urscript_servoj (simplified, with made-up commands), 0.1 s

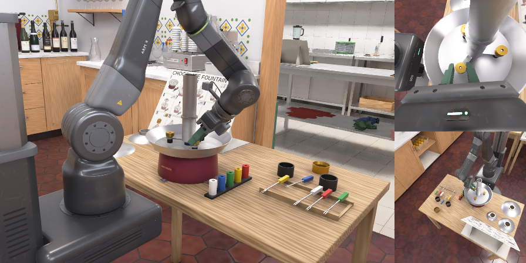R joints 17 33 100 36 73 43, 396 -26 890, -13 63 -76, 98 19 0, 29. Torso joints 399. Base. Camera -366 -697 1219, 72 63 -29, 67 -75 3
servoj([0.2989, 0.5700, 1.7390, 0.6339, 1.2816, 0.7506])
rq_move(188)
set_torso([0.399])
set_base([0.000, 0.000, 0.0000])

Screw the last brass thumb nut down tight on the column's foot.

servoj([0.2968, 0.5689, 1.7387, 0.6344, 1.2823, 0.7533])
rq_move(255)
set_base([0.000, 0.000, 0.0002])
